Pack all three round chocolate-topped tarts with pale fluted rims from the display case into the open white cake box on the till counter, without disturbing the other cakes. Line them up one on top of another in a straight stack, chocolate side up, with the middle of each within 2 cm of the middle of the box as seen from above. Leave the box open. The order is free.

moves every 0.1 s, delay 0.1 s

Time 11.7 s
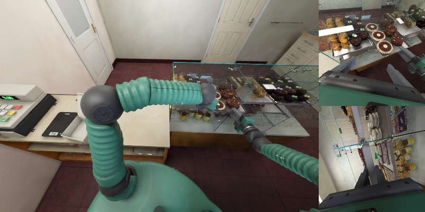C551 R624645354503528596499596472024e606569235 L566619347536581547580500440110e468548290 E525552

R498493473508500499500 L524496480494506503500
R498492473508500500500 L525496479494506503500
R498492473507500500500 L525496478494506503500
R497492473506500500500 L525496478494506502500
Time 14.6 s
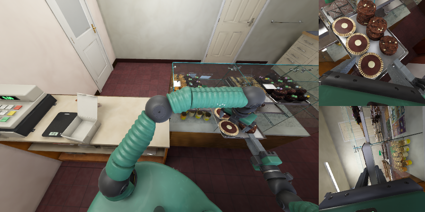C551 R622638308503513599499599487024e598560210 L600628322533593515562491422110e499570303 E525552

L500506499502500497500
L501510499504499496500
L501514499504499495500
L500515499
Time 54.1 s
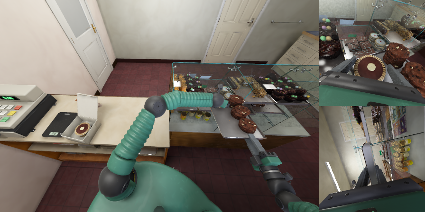C551 R622638308503512599500599488025e599560209 L606645375551566555577493437110e496587318 E525552

hold
hold
L497497499500500500479
hold
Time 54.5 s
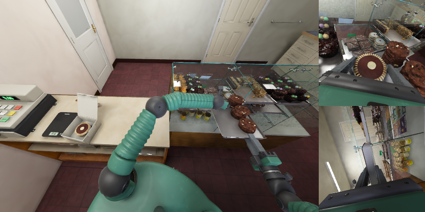C551 R622638308503512599500599488025e599560209 L607646375551566555577493437110e497587318 E525552

hold
hold
hold
hold
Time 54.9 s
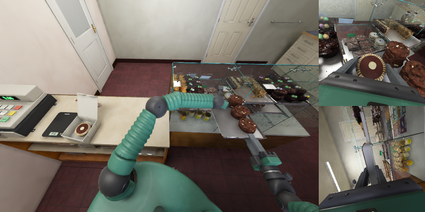C551 R622638308503512599500599488025e599560209 L607646375551566555577493437093e497587318 E525552

hold
hold
L498493496500500500497
L497488493500500500496
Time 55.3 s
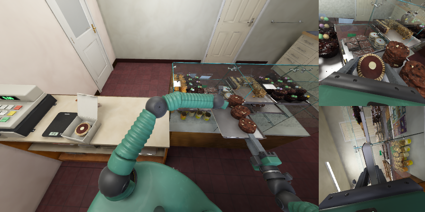C551 R622638308503512599500599488025e599560209 L607646375551567555578493437090e497587318 E525552

L494482490501500499509
L490479488
L489480489
L492488494
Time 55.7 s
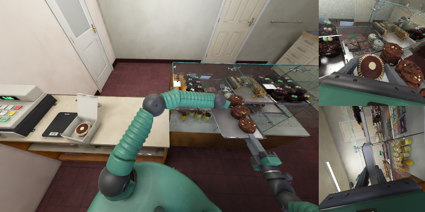C551 R622638308503512599500599488025e599561209 L605639371551566555577493437089e494583317 E525552

hold
L498498498
hold
L498497498500500500500
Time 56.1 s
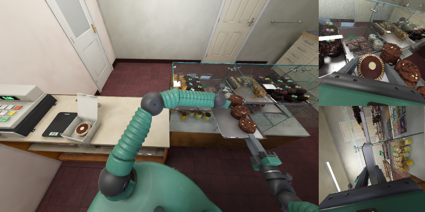C551 R622638308503512599500599488025e599560209 L604638370551566555577493437089e493581316 E525552

hold
hold
R498496499 L495495497
L493492495
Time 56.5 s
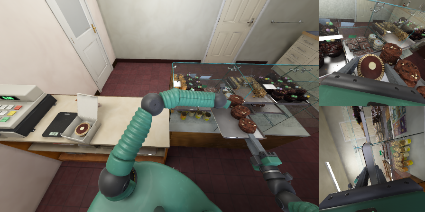C551 R622639308503512599500599488025e599561209 L604638370551566555577493437089e492580316 E525552

L490489493
R497496498 L488487492
L489488492
L491491493
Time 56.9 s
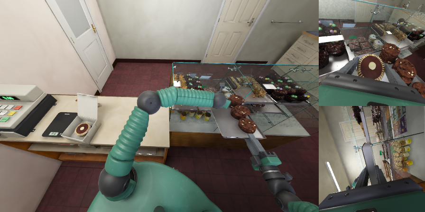C551 R622639308503512599500599488025e600561209 L601634367551566555577493437089e489576315 E525552

hold
L497496498
L498497499
hold
hold
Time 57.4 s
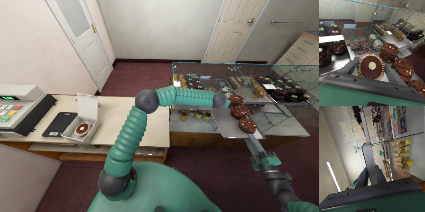C551 R622639308503512599500599488025e600561209 L600633367551566555577493437089e488575315 E525552

R499495500 L492498497500499500500
R499496502 L486498496499498501500
R499496504 L477497495498496501500
R498496506502501499500 L469497494497494502500
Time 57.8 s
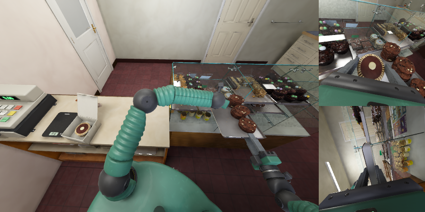C551 R622639310503512599500599488025e600561210 L595633366548567556579493440089e485573315 E525552

R498497508 L458498491496493503500
R498497509 L449498490495491504500
R498497510 L444498489494490504500
R498497512 L442498488494489504500
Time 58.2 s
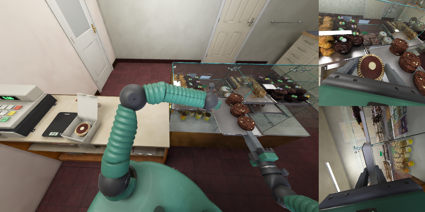C551 R622639313504512599500599488025e601562211 L579633363540572556585493449089e477566312 E525552

R498498512 L441499488494489505500
R498498513 L441499489494488505500
R498497512 L441498490494488504500
R498497513 L441498491495488504500e473485481
